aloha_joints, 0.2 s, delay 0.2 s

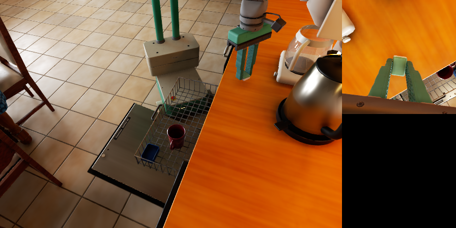R joints -46 95 98 97 91 79 117, 693 25 371, 10 2 -99, 21 -98 0, 27. Camera 1195 -331 878, -62 11 -78, 25 96 -7
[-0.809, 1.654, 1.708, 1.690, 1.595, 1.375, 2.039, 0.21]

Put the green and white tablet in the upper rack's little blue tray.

[-0.810, 1.672, 1.692, 1.697, 1.574, 1.390, 2.036, 0.17]
